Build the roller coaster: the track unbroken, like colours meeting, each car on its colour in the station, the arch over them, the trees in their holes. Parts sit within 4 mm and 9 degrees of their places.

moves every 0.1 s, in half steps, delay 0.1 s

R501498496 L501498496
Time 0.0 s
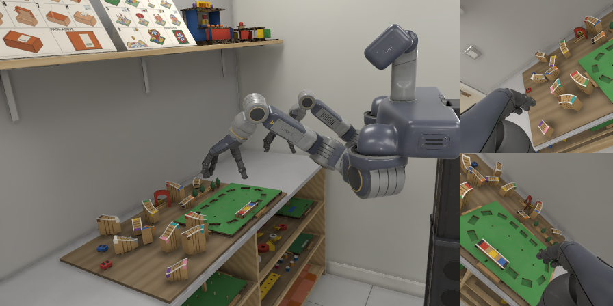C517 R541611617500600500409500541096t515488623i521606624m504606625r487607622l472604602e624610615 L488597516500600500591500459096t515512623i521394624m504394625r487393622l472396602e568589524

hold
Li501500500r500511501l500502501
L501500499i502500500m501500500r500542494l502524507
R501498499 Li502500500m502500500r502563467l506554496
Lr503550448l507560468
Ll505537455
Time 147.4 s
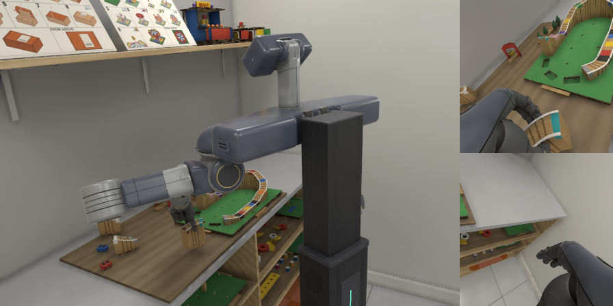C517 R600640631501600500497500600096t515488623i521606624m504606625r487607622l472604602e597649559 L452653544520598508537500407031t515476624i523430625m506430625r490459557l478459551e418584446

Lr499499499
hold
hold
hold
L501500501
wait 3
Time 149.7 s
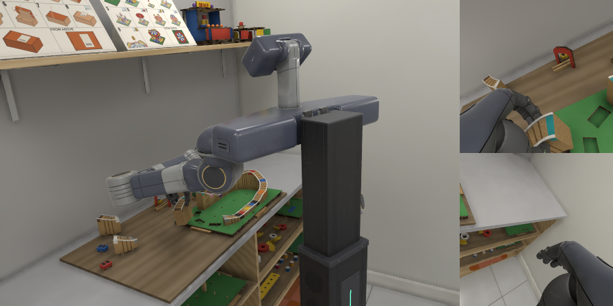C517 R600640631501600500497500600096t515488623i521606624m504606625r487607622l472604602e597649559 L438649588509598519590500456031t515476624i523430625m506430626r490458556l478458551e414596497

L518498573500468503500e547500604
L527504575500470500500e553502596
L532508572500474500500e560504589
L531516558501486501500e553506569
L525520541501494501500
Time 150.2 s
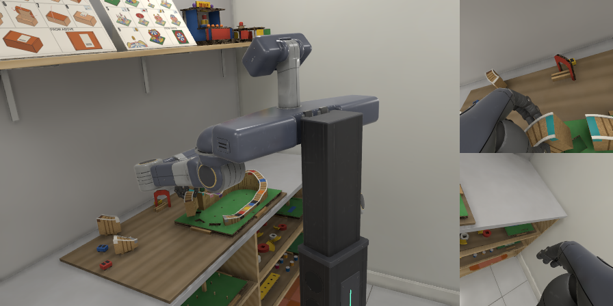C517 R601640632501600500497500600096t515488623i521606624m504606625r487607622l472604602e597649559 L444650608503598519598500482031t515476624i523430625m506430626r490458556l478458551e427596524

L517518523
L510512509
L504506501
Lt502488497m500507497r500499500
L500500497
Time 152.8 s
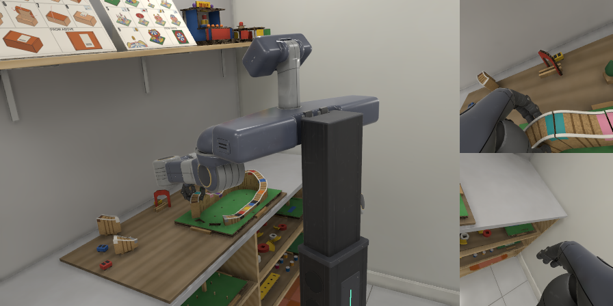C517 R601640632500600500497500600096t515488623i521606624m504606625r487607622l472604602e597649559 L448657616500600509598501480038t515480624i523427625m507427625r490457556l478458551e439598536

Lt500501500m500499500r500500504l501503503
L500490497t500504500i500496500m500496500r500501504l501502505
L500476497r500503504
L489466488500502500500r500502504l500500502e485482492
L474464472499506501500r500501505l500499503e466478475
L455470451499512501500t500504500i500497500m500497500r500499503e445484451
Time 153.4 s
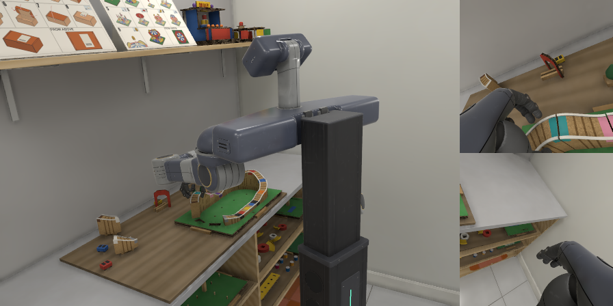C517 R601640632500600500497500600096t515488623i521606624m504606625r487607622l472604602e597649559 L447652615500600509598502479046t515483624i523423625m507423625r490460563l478461556e435595533

L435482431497520500500r500500502l500500502e428492422
L424490421496524499500r500500501e425494403
L422496419497528500500l501500501e432492393
L424498421497530500500l501500501e441492386
L425496419497532500500e454496381
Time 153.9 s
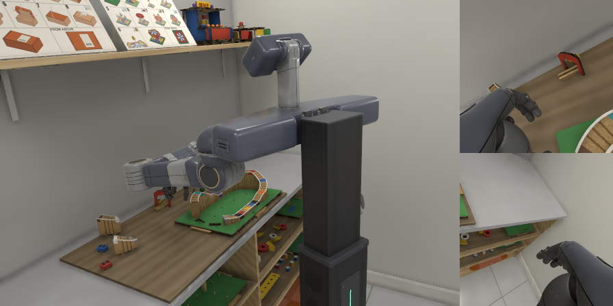C517 R600640631500600500497500600096t515488623i521606624m504606625r487607622l472604602e597649559 L430649598501600506592502461052t515487624i523420625m507420625r490460566l478461558e420593513

L423496418497532500500e465492377
L422496419496532502500e476490377
L422496419496532502500e490492386
L422498419496532502500e498488388
L424502421496530502500e507492396
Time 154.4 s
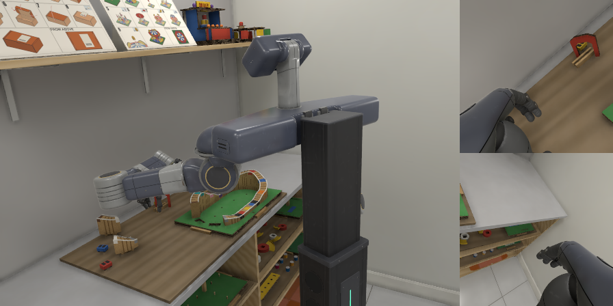C517 R600640631500600500497500600096t515488623i521606624m504606625r487607622l472604602e597649559 L407648574501600502574500433052t515487624i523420625m507420625r490460566l479461559e411590473

L425506419499526501500e514494410
L431512427499522501500
L446522441499518501500
L464530459499512501500
L480532477499506501500
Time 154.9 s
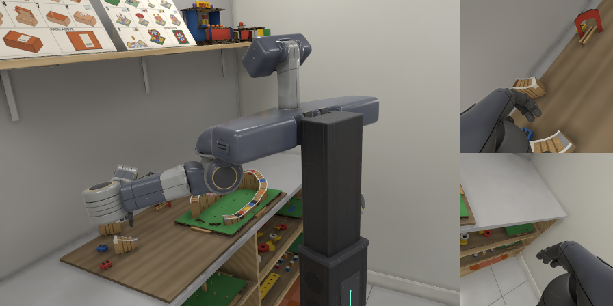C517 R600640631501600500497500600096t515488623i521606624m504606625r487607622l472604602e597649560 L390651556501600501559500419052t515487624i523420625m507420625r490460566l479461559e414590457

L492522490
L500510497
L501502499
hold
hold
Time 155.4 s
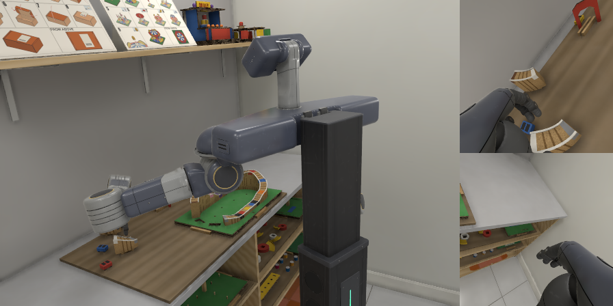C517 R600640631501600500497500600096t515488623i521606624m504606625r487607622l472604602e597649560 L387656553500600500557500418052t515487624i523420625m507420625r490460566l479461559e416593454

L501512499e499500504
L501528499500502500500e500510506
L501544499e502522507
L501550499t500495500i500504500m500504500
L501540499t500488500i500512500m500512500
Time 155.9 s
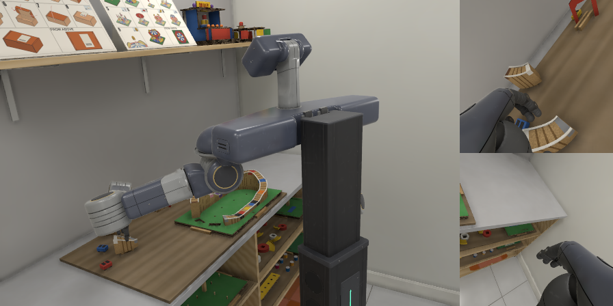C517 R600640631501600500497500600096t515488623i521606624m504606625r487607622l472604602e597649559 L387664553500600500556500417052t515487624i523420625m507420625r490460566l479461559e416595455

L503524500t500488500
L501512499t500490500i500510500m500510500
Lt500499500i500499500m499500500
Lt501493498i500501499m499501499r500500498l500500498
Lt502487497i499504499m499504498r500500497
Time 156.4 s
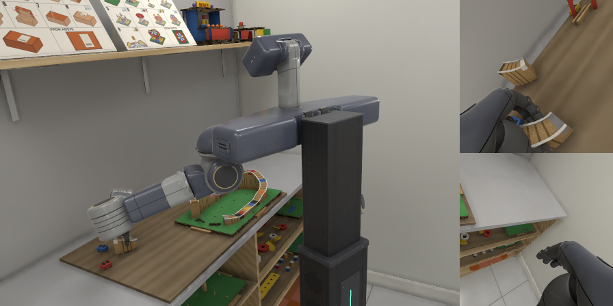C517 R601640631500600500497500600096t515488623i521606624m504606625r487607622l472604602e597649559 L387668553500600500556500417034t515478624i523429625m506430625r490460566l479461559e416599456

Lt501488497l501500497
Lt501487498i499507499m500507499r500500497
Li500508498m500507498r500500497l501499498
L501500499l500500498
L501494499t501487497r500500497l500500498
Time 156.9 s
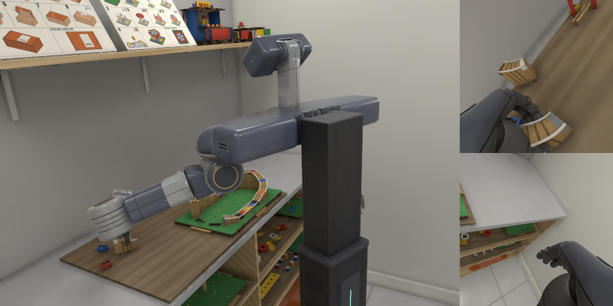C517 R600640631501600500497500600096t515488623i521606624m504606625r487607622l472604602e597649559 L387668553500600500556500417031t515477624i523430625m506430625r490460561l479460555e416599456

L501486499
L500472497i499506499r500499497l500499498
L501462496
L503472497
Lr500499498l500499499
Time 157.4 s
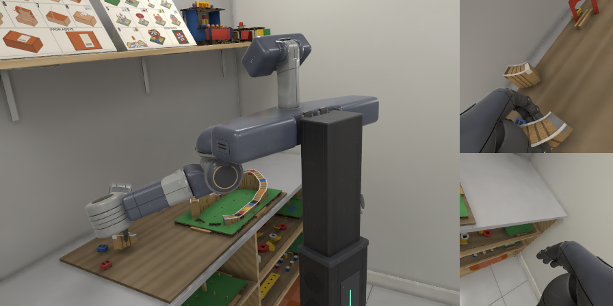C517 R600640631501600500497500600096t515488623i521606624m504606625r487607622l472604602e597649559 L386662553500600500556500417031t515477624i523430625m506431625r490459558l478459552e416597455

hold
hold
L519498506500502500500r499498499l500500499e496492507
L536496514500506500500
L556492521500512500500
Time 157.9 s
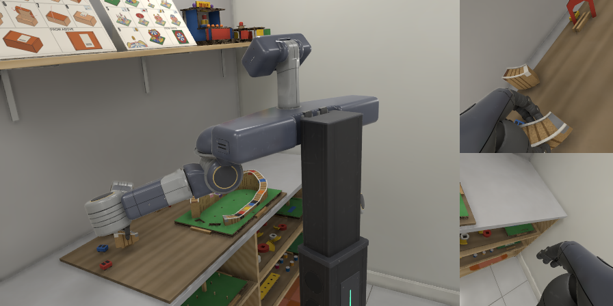C517 R600640631501600500497500600096t515488623i521606624m504606625r487607622l472604602e597649559 L389662554500600500555500416031t515477624i523430625m506431625r490457556l478458551e416596455

L569492527500516500500
L584492532500522500500e493496523
L593490538500528500500
L595490537500530500500
L597490539501532499500e491498537
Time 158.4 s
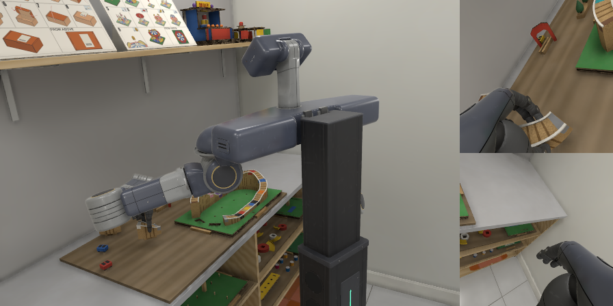C517 R600640631501600500497500600096t515488623i521606624m504606625r487607622l472604602e597649559 L411660563500600500537500407031t515477624i523430625m506431625r489457556l478458551e414595460

L597490539501532499500e490494544
L597492536500532500500
L597492536499534499500
L597490539499532499500
L597492539500530500500e498500568
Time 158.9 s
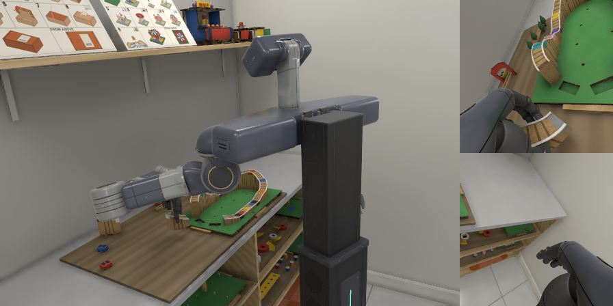C517 R600640631501600500497500600096t515488623i521606624m504606625r487607622l472604602e597649559 L437658574501600499506499400031t515477624i523430625m506431625r489457556l478458551e412595473

L595496537501528499500e501496571
L590502535501524499500
L582508531501520499500
L568516523500512500500
L550522516500506500500
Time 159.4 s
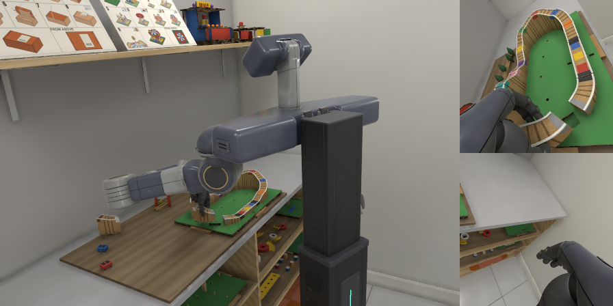C517 R601640631501600500497500600096t515488623i521606624m504606625r487607622l472604602e597649559 L463659584501600499483499401031t515477624i523430625m506431625r489457556l478458551e414598494

L532520507
L516514503
L506508500t500487497m500505499
hold
hold
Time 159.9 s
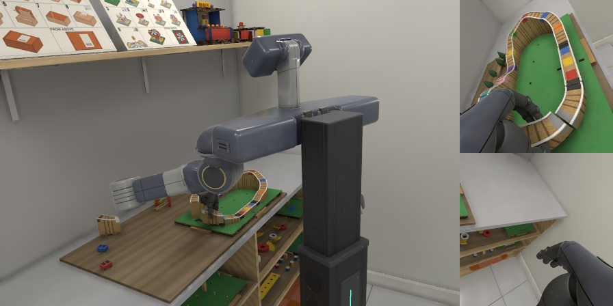C517 R601640631501600500497500600096t515488623i521606624m504606625r487607622l472604602e597649559 L468663586501600499482499402032t515477624i523430625m506430625r489457556l478458551e416601498

hold
L503500497501498501500
L504500498503498503500e502500504
L504502498e502500504
L500504497e501502501
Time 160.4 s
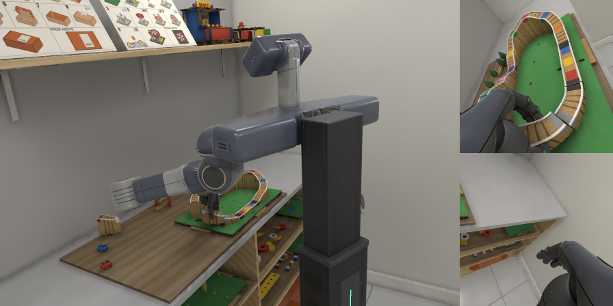C517 R600640631500600500497500600096t515488623i521606624m504606625r487607622l472604602e597649559 L469663586500600500483500401032t514476624i523430625m506430625r489457556l478458551e416601498

L500508497e501504501
L500508497e501504501
L500508497e501504501
L500510497
L500508497
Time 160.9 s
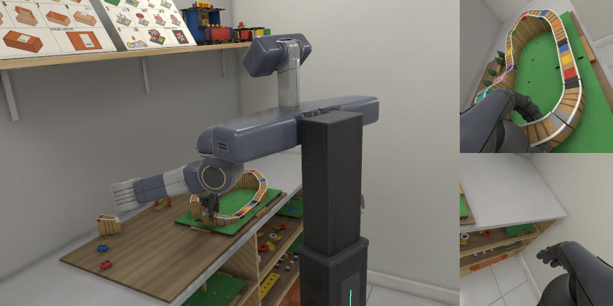C517 R600640631500600500497500600096t515488623i521606624m504606625r487607622l472604602e597649559 L469666586500600500483500401032t514476624i523430625m506430625r489457556l478458551e416602498

L500506497
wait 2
Lt501490498i499505499m500505499
Lt500497500i500502500m500502500
Lt500501500i500499500m500499500
Lt500502500i500498500m500498500
Lt500503500i500497500m500497500
Li500497500m500497500
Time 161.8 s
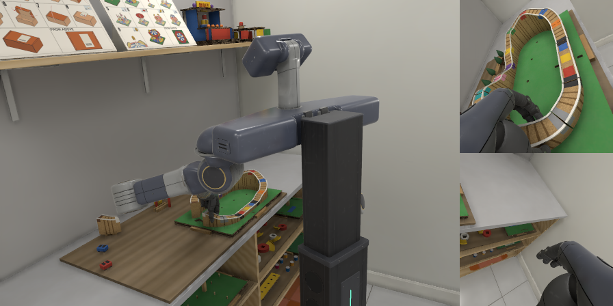C517 R601640631500600500497500600096t515488623i521606624m504606625r487607622l472604602e597649559 L468666586500600500483500401036t514479624i523428625m506428625r489457556l478458551e416603498

hold
Lr500501502l500501501
L501496499t501503500i500497500m500497500r500502506l501502505
L501484499t501504500i500497500m500497500r500502504l501501504
L499468499i500497500m500497500r500502506l501501506
L493452499501498501500t500504500i500496500m500496500r500501505
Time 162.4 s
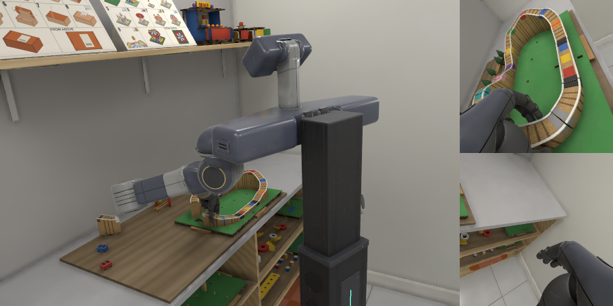C517 R600640631500600500497500600096t515488623i521606624m504606625r487607622l472604602e597649559 L469665586500600500483500401044t515483624i523424625m506423626r490459560l478460554e416603498

L481442497500496503500r500501505l501501504e490462496
L448448499500496506500r500500502e486456482
L414462500500494508500e486462468
L397478501502492510500e488468465
L394486501502492513500
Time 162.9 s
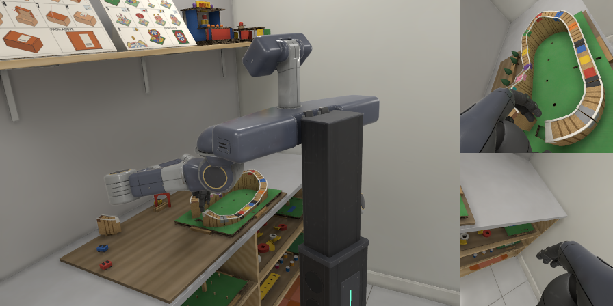C517 R601640631500600500497500600096t515488623i521606624m504606625r487607622l472604602e597649559 L457653586495600501486500401052t515486624i523420625m507420626r490460566l479461559e413593494

L394492501501492514500
L395494500501490514500
L397494501502490515500e496488480
L395494503502490515500e498488490
L394494501499490516500e498488493
